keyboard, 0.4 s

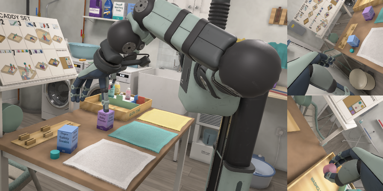R -151 309 1310, 0 100 1, -97 0 22, 17, tips 13 23 104, 20 53 106, 4 53 105, -8 36 47. L -106 195 612, 0 100 0, 77 0 -63, 81, tips 13 10 103, 18 -89 104, 3 -89 105, -11 -90 102. Base. Camera 480, 3 25 97, 99 -12 0

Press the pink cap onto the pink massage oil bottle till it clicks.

R> d29 r3 w64 e9 x15
